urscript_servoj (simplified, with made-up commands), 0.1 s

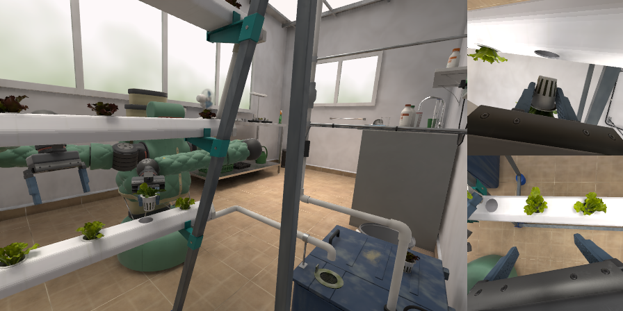R joints 71 103 -50 126 102 -84 11, 509 -578 318, 33 9 -94, 26 -97 0, 110. L joints 99 -3 -95 112 23 -86 -82, 621 -377 278, 86 -41 -30, 43 90 0, 39. Torso joints 130. Camera 1261 -688 549, -66 74 -16, 74 67 5
right: servoj([1.2388, 1.7968, -0.8794, 2.2031, 1.7759, -1.4748, 0.1952])
right: rq_move(0)
left: servoj([1.7285, -0.0484, -1.6647, 1.9521, 0.3949, -1.5007, -1.4330])
left: rq_move(164)
set_torso([0.130])

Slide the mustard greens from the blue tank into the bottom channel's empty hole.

left: servoj([1.7251, -0.0497, -1.6686, 1.9453, 0.3898, -1.4938, -1.4331])
left: rq_move(167)
